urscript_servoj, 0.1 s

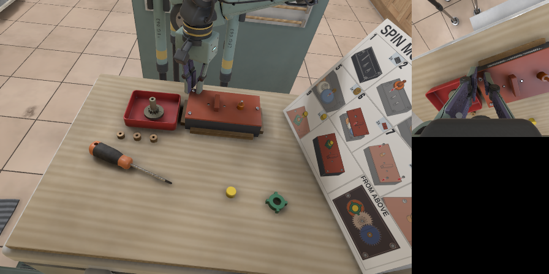R joints -88 111 61 133 55 94 -34, 511 64 81, 0 0 -100, 30 95 0, 14. Torso joints 563. Base. Camera 1032 135 516, -63 -3 -78, -14 99 7
servoj([-1.5366, 1.9435, 1.0682, 2.3223, 0.9594, 1.6482, -0.5998])
rq_move(226)
set_torso([0.563])
set_base([0.000, 0.000, 0.0000])

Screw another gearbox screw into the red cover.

servoj([-1.5381, 1.9611, 1.0729, 2.3224, 0.9477, 1.6333, -1.1036])
rq_move(227)
